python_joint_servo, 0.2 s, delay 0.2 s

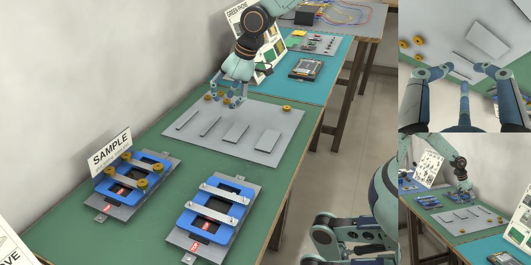R joints -2 8 114 1 28 -92, 478 19 101, 31 3 -95, -5 100 1, 42, tips 0 -32 147, 24 14 147, -24 14 147. Torso joints 146. Base. Camera 137 805 554, 40 -73 -56, -88 -47 -2
arm.servo_j([-0.030, 0.146, 1.990, 0.025, 0.494, -1.608])
arm.gripper.move(0.042)
arm.move_thumb(0.000, -0.032, 0.147)
arm.move_index(0.024, 0.014, 0.147)
arm.move_middle(-0.024, 0.014, 0.147)
torso.move(0.146)
base.move(0.000, 0.000, 0.000)

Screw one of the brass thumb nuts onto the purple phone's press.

arm.servo_j([0.135, 0.358, 1.694, 0.069, 0.766, -1.836])
arm.gripper.move(0.027)
arm.move_thumb(0.000, -0.023, 0.144)
arm.move_index(0.016, 0.009, 0.143)
arm.move_middle(-0.015, 0.009, 0.143)
